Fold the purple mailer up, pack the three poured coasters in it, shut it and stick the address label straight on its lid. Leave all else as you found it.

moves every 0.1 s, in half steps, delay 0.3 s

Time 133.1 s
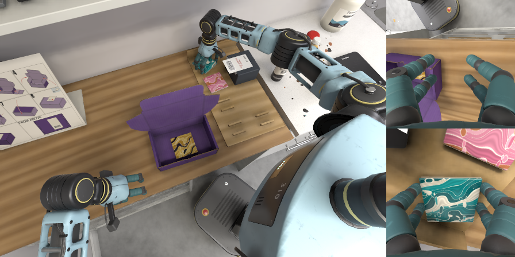C567 R519679410500600500432500427085t519450632i519551632m481550632r481449632e578611363 L458647261524597509408526469046t518531631i519469631m481469631r481531631e458602181

R504386496
R504386496
R502418498
R502454498
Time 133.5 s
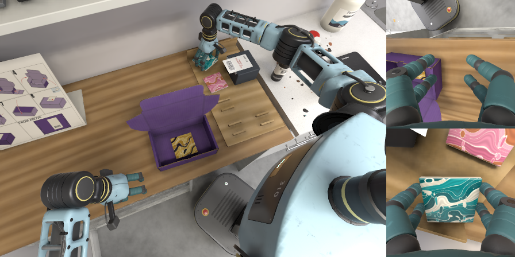C567 R519672411500600500432500427084t519450632i519550632m481550632r481449632e581609365 L458647262524597509408526469046t518531631i519469631m481469631r481531631e458602181

R502484498
hold
hold
hold
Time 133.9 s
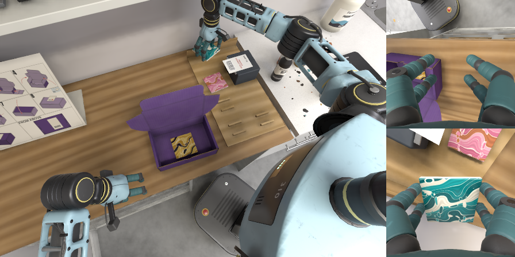C567 R519657410500600500432500427084t519450632i519550632m481550632r481449632e582604366 L458647261524597509408526469046t518531631i519469631m481469631r481531631e458602181

R502498498
R505498491500502500500
R522498451500506500500e551502506
R545500402500512500500e599506506
R562500364500514500500e621500504
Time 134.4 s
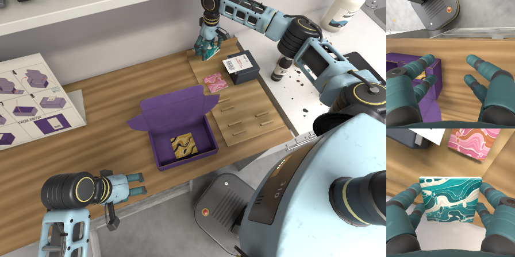C567 R519657410500600500432500427084t519450632i519550632m481550632r481449632e582604366 L458647261524597509408526469046t518531631i519469631m481469631r481531631e458601181

R572500346498516500500
R572500342496516500500
R570502345496516500500 L500500498
R568502345496516498500
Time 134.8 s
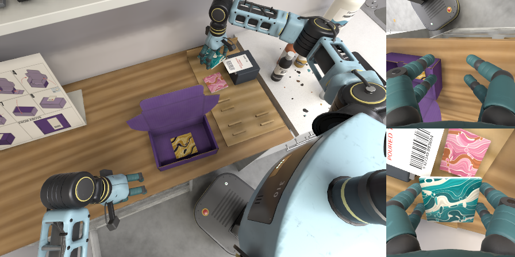C567 R526657395500600502427501432084t519450632i519550632m481550632r481449632e596604367 L458647261524597509409526469046t518531631i519469631m481469631r481531631e458602181

R568500345496516496500
R566496345489516491500
R560490346480516482500
R542486344476520471500
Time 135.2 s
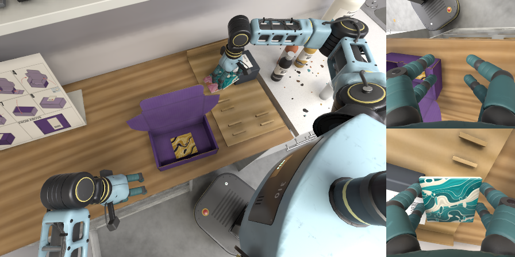C567 R538658370499600502421501439084t519450632i519550632m481550632r481449632e613602365 L458647261524597509409526469046t518531631i519469631m481469631r481531631e458602181

R516486343477524462500
R479490353488524467500e380546522
R444496370502520480500e353550515
R407506394514516502500e349544504
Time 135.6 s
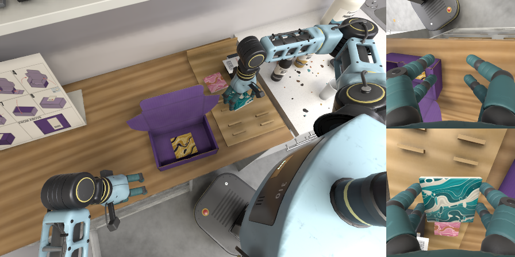C567 R548656344510599492415504448084t519450632i519550632m481550632r481449632e619601364 L458647261524597509408526469046t518531631i519469631m481469631r481531631e458602181

R379512414521514524500
R361514428520512534500
R353512433514512535500
R349508435507510523500
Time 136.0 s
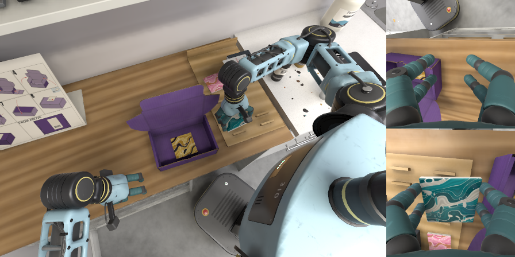C567 R538656323518598493410513458084t519450632i519550632m481550632r481449632e597610366 L457647261524597509408526469046t518531631i519469631m481469631r481531631e458602181

R350510439504510514500
R363528446501508508500
R386552455
R426578470
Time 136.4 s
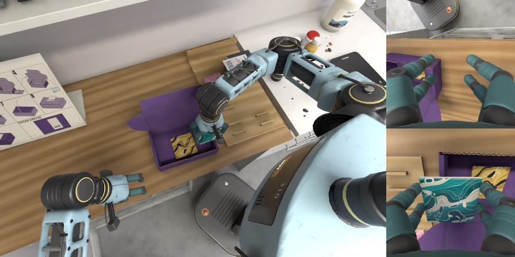C567 R513659312503600500406502465084t519450632i519550632m481550632r481449632e573615361 L458647261524597509408526469046t518531631i519469631m481469631r481531631e458602181

R462590486
R487578495
R498556500
R502532500
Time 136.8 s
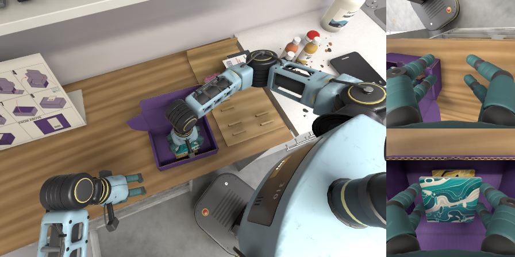C567 R495668304502600500405502468084t519450632i519550632m481550632r481449632e556618350 L457647261524597509408526469046t518531631i519469631m481469631r481531631e458602181

R502520500
hold
hold
hold
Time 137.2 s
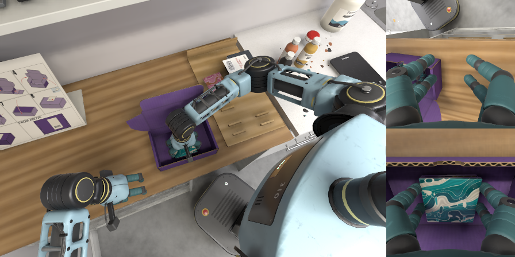C567 R494678304501600500405500468084t519450632i519550632m481550632r481449632e557622348 L457647261524597509408526469046t518531631i519469631m481469631r481531631e458602181

hold
Rt500506501i500490501m500489501r500510501
R502502500t500499500i500499500m500499500r500499500
Rt500498500i500502500m500502500r500498500
Rt500496500i500504500m500504500r500496500
Rt500493500i500508500m500509500r500493500
Rt500492500i500508500m500509500r500492500
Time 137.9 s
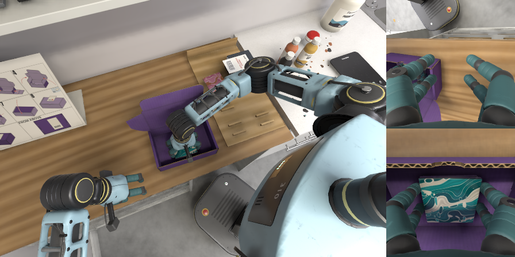C567 R494679304500600500405500468087t519448632i519551632m481550631r481447632e557623348 L457647261524597509409526469046t518531631i519469631m481469631r481531631e458602181

Rt500495500r500495500
Rm500503500
hold
hold
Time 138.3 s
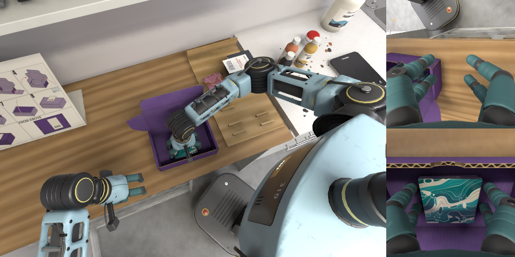C567 R494679304500600500405500468102t519440632i519559632m481559631r481440632e557623348 L457647261524597509408526469046t518531631i519469631m481469631r481531631e458602181

R508470503e499484510
R519420506e500466520
R538388514500504500500t500497500i500503500m500503500r500497500e514458533
R563390523500508500500e535462542
R593420533500516498500e564474551
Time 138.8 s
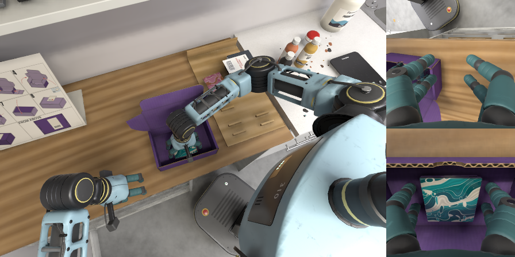C567 R494677304500600500405500468105t519440632i519561632m481561631r481439632e557622348 L457647261524597509409526469046t518531631i519469631m481469631r481531631e458602181

R622456546500522498500
R644480556499528492500
R652488561498530484500
R654486560493532471500
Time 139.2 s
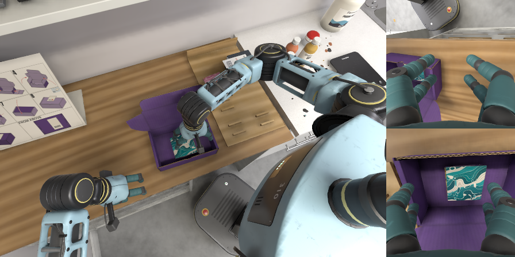C567 R505660308499600500404499473111t519437632i519563631m481564631r481436632e562616355 L457647261524597509409526469046t518531631i519469631m481469631r481531631e458602181

R652482561485532459500
R637482572483536462500
R613486589487546473500
R582496611499558494500
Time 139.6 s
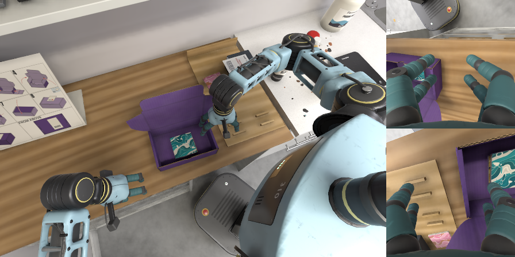C567 R529657319508600497401507490111t519437632i519564632m481564631r481436632e584614364 L458647261524597509409526469046t518531631i519469631m481469631r481531631e458602181

R546506632516570514500
R509510644527576523500
R475510648531578523500
R451506647526578517500
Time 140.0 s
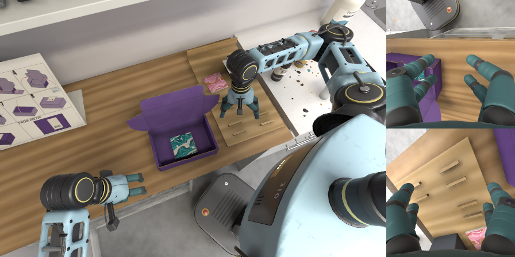C567 R547656335517598487403519517111t519437632i519564632m481564631r481436632e608608366 L457647261524597509409526469046t518531631i519469631m481469631r481531631e458602181

R435502647517580508500e457510513
R427498646508580503500e430516518
R425496646504580502500
R437496616504564502500
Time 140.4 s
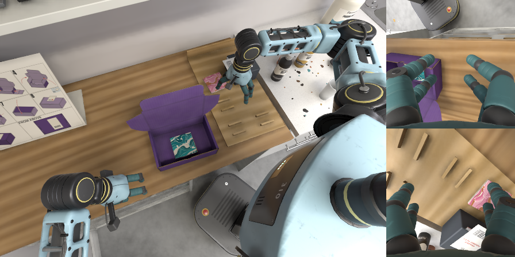C567 R542657359501600498420503560111t519437632i519564632m481564631r481436632e618603364 L458647261524597509408526469046t518531631i519469631m481469631r481531631e458602181

R462496571504540502500
hold
hold
hold
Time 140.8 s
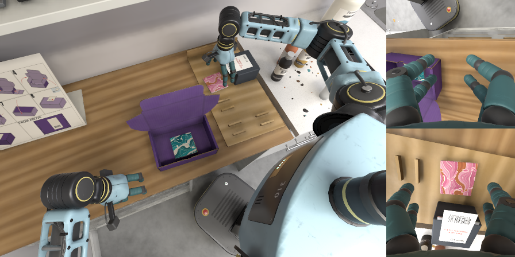C567 R530657382501600499452502588111t519437632i519564632m481564631r481436632e606605366 L457647262524597509408526469046t518531631i519469631m481469631r481531631e458602181

hold
R500532498
R500564498500502500500
R500590498
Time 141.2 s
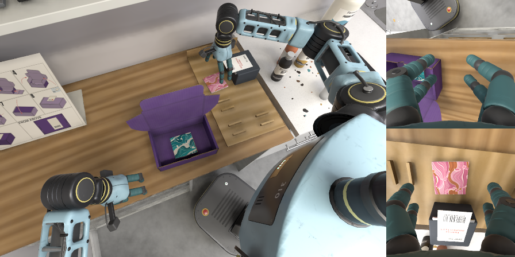C567 R529657384500600500456500590111t519437632i519564632m481564631r481436632e603606367 L458647261524597509408526469046t518531631i519469631m481469631r481531631e458602181

R502594500
R502584498
R502568498
R502548498
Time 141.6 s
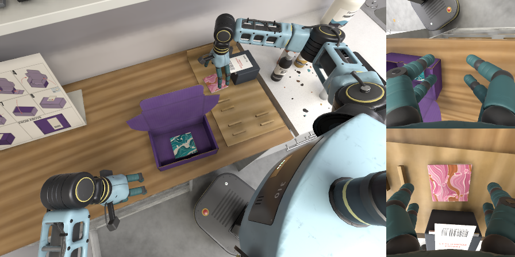C567 R528667384501600500457501590111t519437632i519564632m481564631r481436632e603609366 L458647261524597509408526469046t518531631i519469631m481469631r481531631e458602181

R502532498
hold
R502506498
Rt500502500i500496501m500496501r500503501
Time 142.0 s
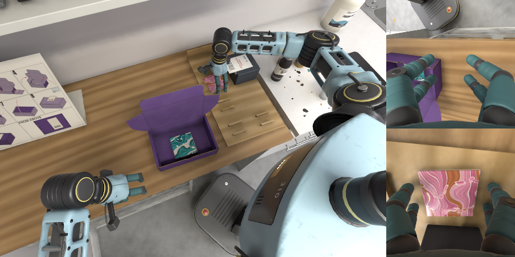C567 R528679384501600500457500590111t519437632i519564632m481564631r481436632e602613365 L458647261524597509408526469046t518531631i519469631m481469631r481531631e458602181

Rt500506502i500490503m500490503r500510503
Rt500511503i500482504m500482504r500518504
R502502498t500515503i500477504m500477504r500523504
R502492498i500479503m500480503r500521503
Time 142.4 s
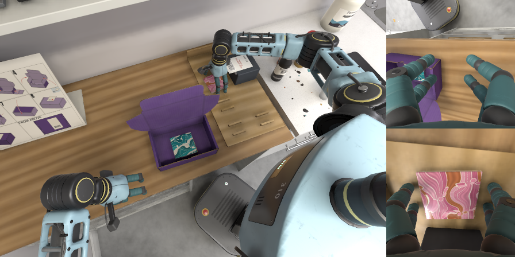C567 R528680384500600500457500590110t519437631i519563631m481563631r481437632e601613365 L458647261524597509408526469046t518531631i519469631m481469631r481531631e458602181

R502478500t500509501i500483502m500484501r500518502
R502446500t500507500i500486500m500485500r500515500
R502410500i500487500
R504386498i500488500e507462509
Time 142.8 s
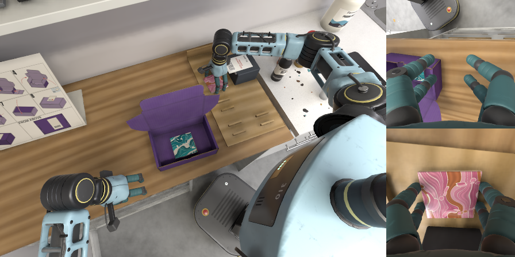C567 R528679384500600500457500590086t519448634i519550635m481550635r481448634e601613365 L458647261524597509408526469046t518531631i519469631m481469631r481531631e458602181

R504386496r500515501e501462510
R502416498
hold
hold
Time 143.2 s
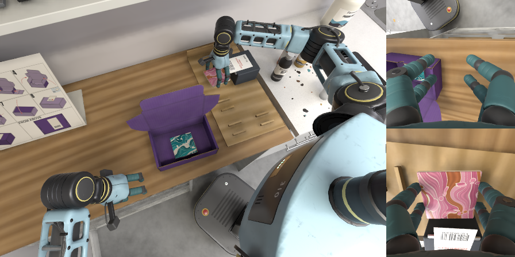C567 R528665384500600500457500590085t519448633i519550634m481549634r481448633e603609366 L458647261524597509408526469046t518531631i519469631m481469631r481531631e458602181

hold
hold
hold
hold
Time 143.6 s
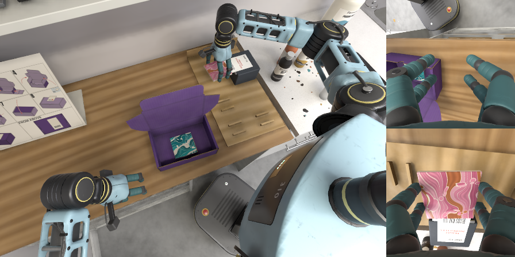C567 R528657384500600500457500590085t519448633i519550634m481549634r481448633e603606367 L457647261524597509408526469046t518531631i519469631m481469631r481531631e458602181

hold
R502496498
hold
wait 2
R526500451500474500500
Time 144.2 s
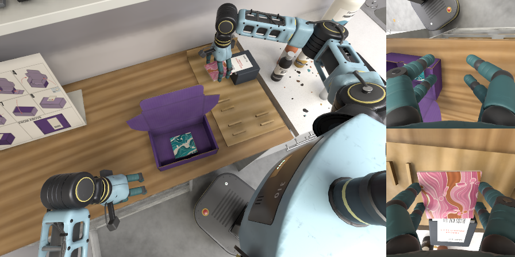C567 R528657384500600500457500590085t519448633i519550634m481549634r481448633e603606367 L458647261524597509408526469046t518531631i519469631m481469631r481531631e458602181

R551502403500450500500
R573502367500430500500
R580500356498424500500
R577498354489422493500
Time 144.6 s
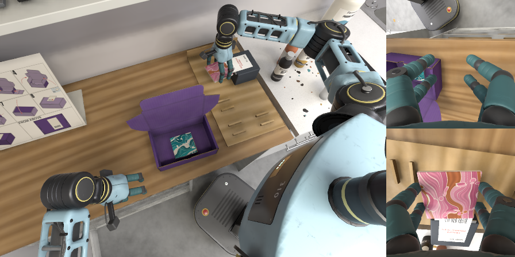C567 R530657381500600500450500587085t519448633i519550634m481549634r481448633e604606366 L457647262524597509409526469046t518531631i519469631m481469631r481531631e458602181

R569494353480420486500
R549490353469420477500
R525486352464420472500e437526515
R491490358473424475500
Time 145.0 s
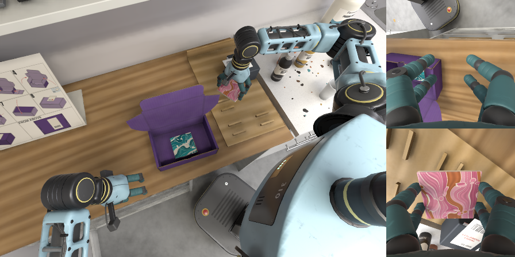C567 R543657357501600499418501558085t519448633i519550634m481549634r481448633e618602364 L458647261524597509408526469046t518531631i519469631m481469631r481531631e458602181

R460496370486430486500
R419506393503442508500
R387512417513454527500
R365514433514464535500
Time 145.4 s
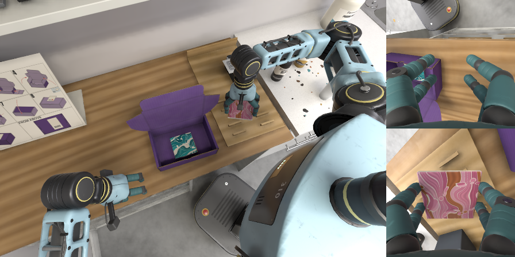C567 R547655333518598488403520515085t519448633i519550634m481549634r481448633e611605365 L458647261524597509408526469046t518531631i519469631m481469631r481531631e458602181

R354514443512468535500t500507501
R351508445507468525500
R349506447502468514500e364502454
R357518450501474506500
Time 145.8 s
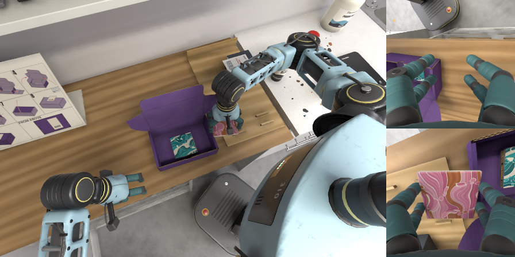C567 R528658319508600498401508488085t519448633i519550634m481549634r481448633e588614364 L457647261524597509408526469046t518531631i519469631m481469631r481531631e458602181

R374538457500480504500
R412566468500488504500
R448584482
R479576492
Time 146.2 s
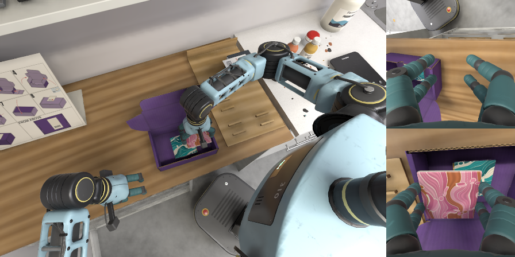C567 R503660310502600500404502472085t519448633i519550634m481549634r481448633e565616357 L457647261524597509408526469046t518531631i519469631m481469631r481531631e458602181

R494554499
R502532502
R502520502
hold
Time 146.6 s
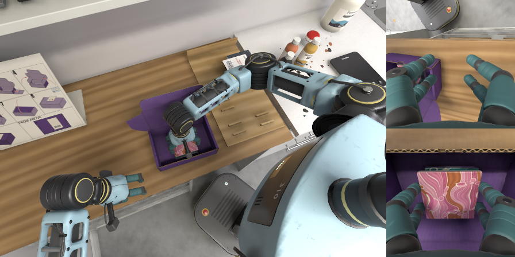C567 R493673306501600500405501468085t519448633i519550634m481549634r481448633e556619349 L457647261524597509408526469046t518531631i519469631m481469631r481531631e458602181

hold
hold
hold
R502498500500500500500
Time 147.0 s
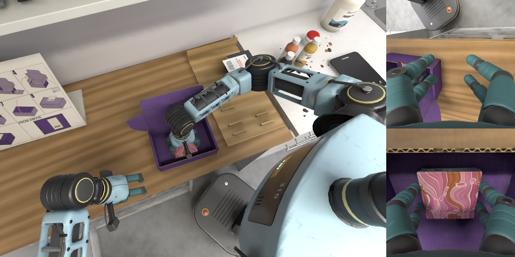C567 R493676306500600500405500468085t519448633i519550634m481549634r481448633e557621349 L457647261524597509408526469046t518531631i519469631m481469631r481531631e458602181

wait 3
Rt500504501i500493501m500492501r500509501
Rt500501500i500499500m500499500r500502500
Rt500499500i500501500m500501500r500499500
Rt500499500i500501500m500501500r500499500
R502486502
R504448502
R504410502
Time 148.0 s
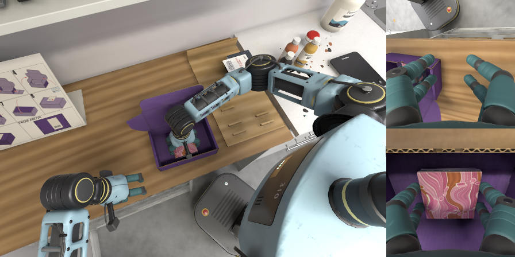C567 R493676306500600500405500468088t519447633i519551634m481551634r481447633e557621349 L457647261524597509408526469046t518531631i519469631m481469631r481531631e458602181

R504386502t500498500i500503500m500503500r500499500
R502392500t500496499i500506499m500506499r500496499
R502426500t500495498i500507498m500507498r500495498
Rt500496498i500506498m500506498r500495498
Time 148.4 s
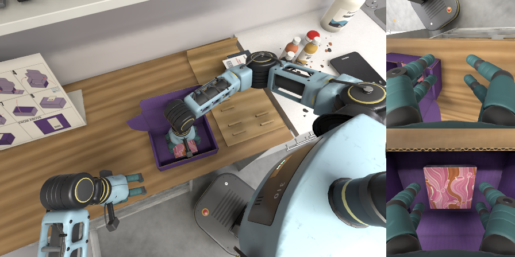C567 R493667306500600500405500468089t519446633i519551634m481551634r481446633e556619350 L457647261524597509409526469046t518531631i519469631m481469631r481531631e458602181

Rt500497499i500504498m500504498
Ri500503499m500503499
Rr500498500
Rr500499500
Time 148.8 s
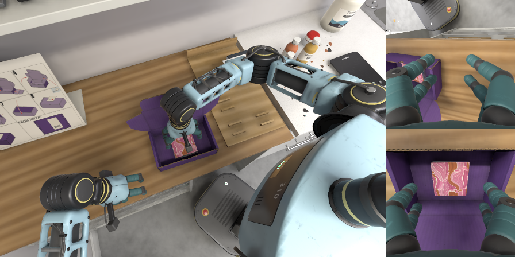C567 R493655306500600500405500468100t519441631i519558632m481558632r481442632e554614350 L457647261524597509409526469046t518531631i519469631m481469631r481531631e458602181

hold
hold
R504498502
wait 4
R504494500e500490502 L502492500e498496504
R504484500e500480502 L502482500e498486504
R504478502e500474500 L504476500e498478504
R502480502 L504480500e499482506
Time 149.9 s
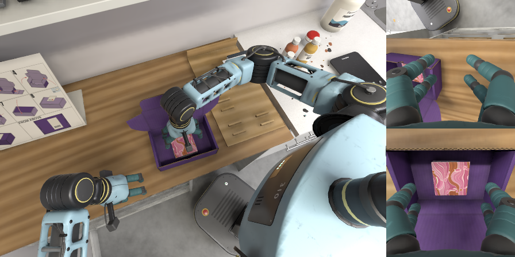C567 R493655307500600500405500468104t519440631i519560631m481560631r481440631e554614351 L457647261524597509408526469046t518531631i519469631m481469631r481531631e458602181

Le498488504
R502496500
hold
hold
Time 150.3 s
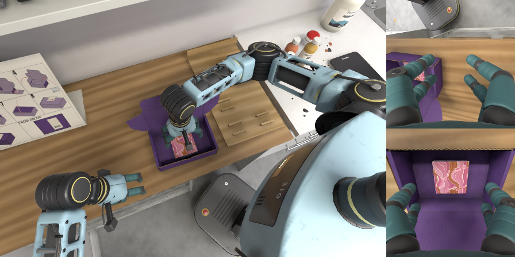C567 R493652307500600500405500468104t519440631i519560631m481560631r481440631e555610351 L457644261524597509408526469046t518531631i519469631m481469631r481531631e458599181

hold
B500500498
B498501489
B494503475
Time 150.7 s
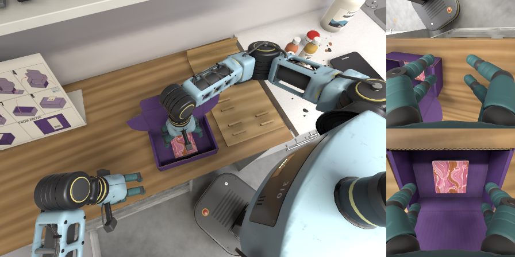C567 R493652307500600500405500468104t519440631i519560631m481560631r481440631e554610351 L457644261524597509409526469046t518531631i519469631m481469631r481531631e458598181

B490505459
B488506446
B486508436
B485509431
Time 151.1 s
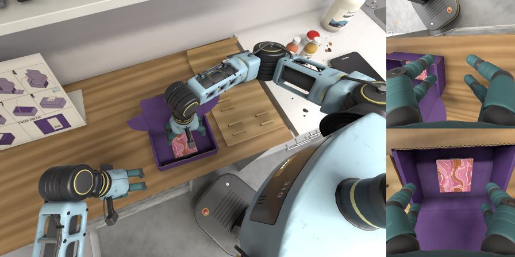C567 R497652309500600500404500473104t519440631i519560631m481560631r481440631e559610350 L459644265525597508407526474046t518531631i519469631m481469631r481531631e456598184

B484509429
B485508431
B486507437
B488506448
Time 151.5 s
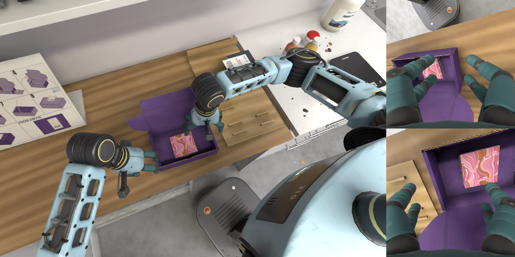C567 R514652315500600500400500492104t519440631i519560631m481560631r481440631e580610344 L468644280526597503404526492046t518531631i519469631m481469631r481531631e450598200

B491505461
B495503476
B497502490
B495507496
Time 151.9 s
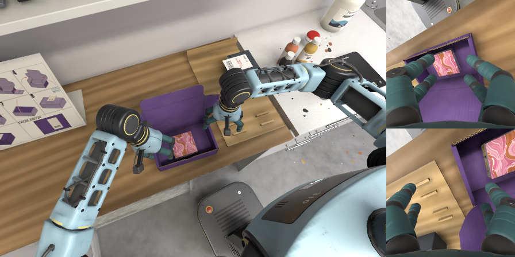C567 R530652318500600500400500509104t519440631i519560631m481560631r481440631e602610334 L478644291526597498404526509046t518531631i519469631m481469631r481531631e446598217

B488518495
L501498492500500500500 B480529490
L496498486 B473539487
B468546485
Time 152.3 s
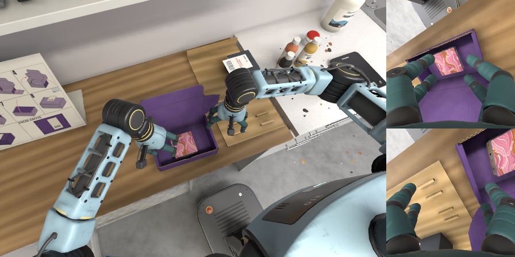C567 R532652318500600500401500513104t519440631i519560631m481560631r481440631e606610330 L479644292526597497404526512046t518531631i519469631m481469631r481531631e445598220

B465550483
B465551482
B466549483
B469544484
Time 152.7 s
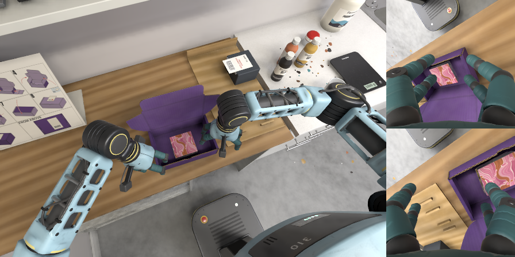C567 R524651300500600500401500517104t519440631i519560631m481560631r481440631e600610313 L471644276525597496405526516046t518531631i519469631m481469631r481531631e435598208

B474538486
B480529490
B487518494
hold
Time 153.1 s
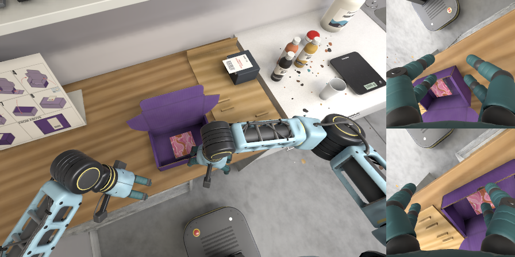C567 R515652281500600500402500522104t519440631i519560631m481560631r481440631e591610290 L461644261526597495406526521046t518531631i519469631m481469631r481531631e421598194

hold
hold
hold
hold
